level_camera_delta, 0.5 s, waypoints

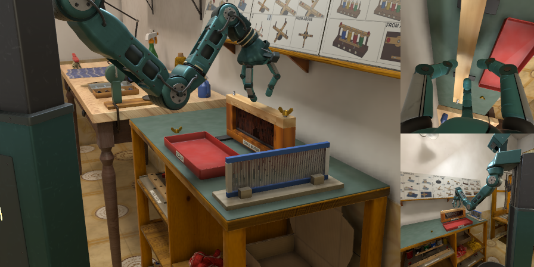R 160 289 1337, 10 99 9, -99 10 -3, 44, tips 0 -30 152, 26 15 152, -27 15 152. Base. Camera 481, -1 29 96, 100 3 0

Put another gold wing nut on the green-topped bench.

R562489384492530513501t500500500i501500501m500500500 B500500500
